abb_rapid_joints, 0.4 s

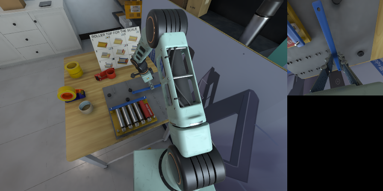R joints -10 51 6 93 -39 42 -63, 580 40 59, 11 -32 -94, 96 29 1, 19. Torso joints 327. Camera -6 131 735, 59 -3 -80, -6 -100 0
MoveAbsJ [-9.7,50.9,6.1,92.7,-38.5,41.7,-62.8], vmax, fine, tool0;
g_MoveTo 18.8;
Set_torso [327.2];

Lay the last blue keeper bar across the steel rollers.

MoveAbsJ [-13.0,39.7,6.8,105.7,-38.2,41.5,-58.1], vmax, fine, tool0;
g_MoveTo 11.0;
